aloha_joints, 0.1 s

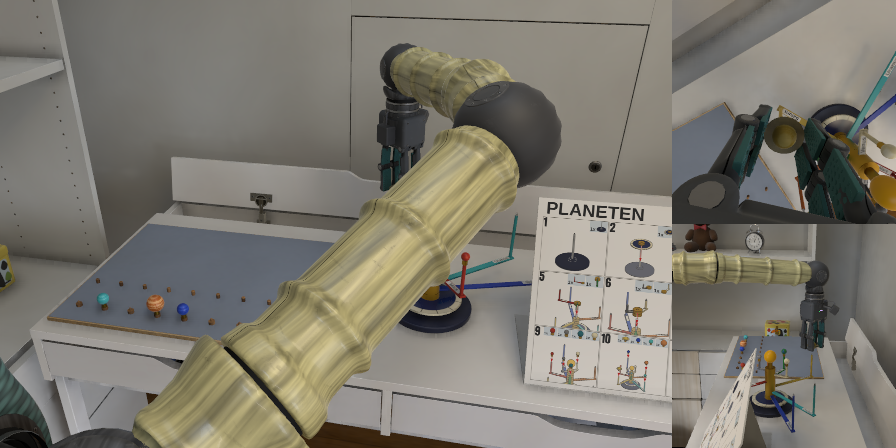R joints 121 40 51 67 -62 -85 67, 903 -428 194, -1 -2 -100, -77 -64 2, 39. Torso joints 476. Camera -195 -419 669, 88 10 -46, 11 -99 0
[2.113, 0.702, 0.889, 1.169, -1.088, -1.480, 1.175, 0.35, 0.476]

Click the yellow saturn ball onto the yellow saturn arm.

[2.110, 0.695, 0.884, 1.175, -1.086, -1.474, 1.185, 0.26, 0.475]
